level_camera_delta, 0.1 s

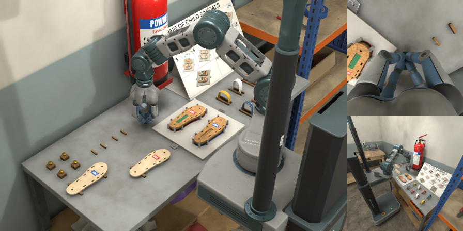R -101 1213 1470, -1 100 3, -72 -2 70, 7, tips 0 -12 158, 13 0 158, 0 14 159, -12 0 159. Base. Camera 1263, 0 63 77, 100 0 0

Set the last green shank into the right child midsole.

R546486484497518500493t500507496i490500495m500489494r511500494 B500500500
